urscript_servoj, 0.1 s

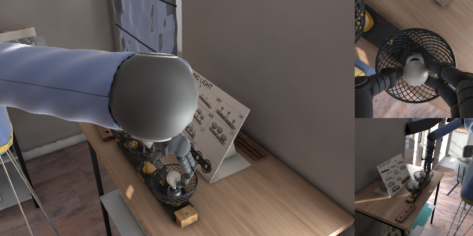R joints 109 63 -128 126 -68 -6 -153, 561 -392 130, 0 0 -100, 55 -84 0, 36, tips 0 -29 176, 15 29 178, -15 29 178. Torso joints 830. Base. Camera 179 -1085 877, 42 72 -55, 86 -51 -2
servoj([1.8990, 1.0944, -2.2333, 2.2058, -1.1836, -0.0980, -2.6758])
rq_move(195)
set_thumb([0.000, -0.029, 0.176])
set_index([0.015, 0.029, 0.178])
set_middle([-0.015, 0.029, 0.178])
set_torso([0.830])
set_base([0.000, 0.000, 0.0000])

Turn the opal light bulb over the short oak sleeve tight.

servoj([1.8994, 1.0932, -2.2320, 2.2059, -1.1842, -0.0968, -2.3429])
rq_move(220)
set_thumb([0.000, -0.018, 0.173])
set_index([0.015, 0.019, 0.176])
set_middle([-0.015, 0.020, 0.176])
